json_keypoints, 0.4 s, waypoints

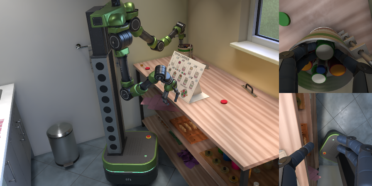R 395 -337 901, -1 0 -100, -83 -56 1, 48, tips 0 -33 146, 12 32 146, -12 32 147. L 482 751 918, -1 -2 -100, 11 99 -2, 33, tips 0 25 145, 12 -25 147, -12 -24 146. Base. Camera 452 -1870 1762, -15 88 -45, 99 12 -9
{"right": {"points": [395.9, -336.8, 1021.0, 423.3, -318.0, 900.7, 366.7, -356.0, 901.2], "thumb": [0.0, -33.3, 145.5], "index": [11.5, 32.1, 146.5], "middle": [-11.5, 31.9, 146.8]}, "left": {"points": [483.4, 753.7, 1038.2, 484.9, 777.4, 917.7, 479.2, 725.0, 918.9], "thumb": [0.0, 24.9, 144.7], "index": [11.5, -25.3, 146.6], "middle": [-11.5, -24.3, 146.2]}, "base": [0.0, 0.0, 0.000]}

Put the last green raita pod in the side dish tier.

{"right": {"points": [396.0, -336.7, 1021.0, 423.6, -317.7, 900.8, 366.6, -356.0, 901.3], "thumb": [0.0, -33.5, 145.6], "index": [11.5, 32.3, 146.5], "middle": [-11.5, 32.0, 146.8]}, "left": {"points": [483.5, 754.0, 1048.3, 485.0, 780.7, 927.6, 479.0, 722.0, 929.0], "thumb": [0.0, 27.5, 144.7], "index": [11.5, -28.8, 146.7], "middle": [-11.5, -27.9, 146.3]}}
